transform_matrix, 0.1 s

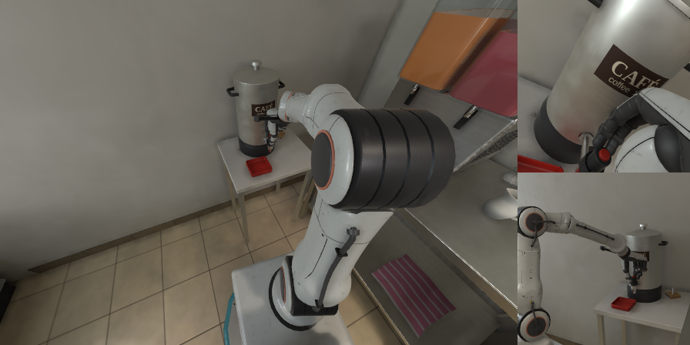R 656 -113 189, 14 2 -99, 98 -17 13, 34, tips 21 39 176, 34 94 178, 9 94 178, -14 57 94, -30 56 85. Base. Camera 17 134 692, 64 -19 -74, -28 -96 0
matrix: 0.169 0.976 0.138 0.656 0.985 -0.173 0.020 -0.113 0.043 0.132 -0.990 0.189; gripper: 0.034; thumb: 0.021 0.039 0.176; index: 0.034 0.094 0.178; middle: 0.009 0.094 0.178; ring: -0.014 0.057 0.094; little: -0.030 0.056 0.085
base: 0.000 0.000 0.000

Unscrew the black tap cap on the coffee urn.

matrix: 0.298 0.948 0.116 0.657 0.953 -0.302 0.018 -0.113 0.052 0.106 -0.993 0.189; ring: -0.014 0.057 0.093
